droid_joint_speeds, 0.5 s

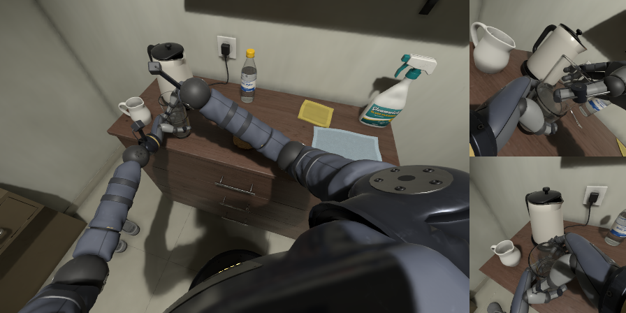R joints 41 17 -37 101 9 -79 91, 655 -75 136, 39 52 -76, 80 -60 0, 90, tips 15 -8 124, 21 106 124, 4 88 125, -12 87 122, -28 90 109. L joints 34 6 -39 69 68 -20 37, 652 -96 60, 9 -97 -24, -100 -9 0, 70, tips 7 -4 123, 20 -98 126, 4 -79 127, -13 -83 121, -28 -87 109. Torso joints 677. Camera 114 -33 557, 50 -26 -83, -46 -89 0

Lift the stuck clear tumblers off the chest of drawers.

[0.01, 0.00, 0.00, 0.00, 0.01, -0.01, 0.00, 0.40, 0.008, 0.135, -0.020, -0.002, -0.072, 0.009, 0.000, -0.035, -0.008, 0.000, 0.012, 0.000, 0.000, 0.013, -0.002, 0.00, 0.00, -0.01, -0.02, 0.05, 0.02, -0.05, 0.42, 0.000, 0.000, 0.000, 0.000, 0.000, 0.000, 0.000, 0.000, 0.000, 0.000, 0.000, 0.000, 0.000, 0.000, 0.000, 0.000]
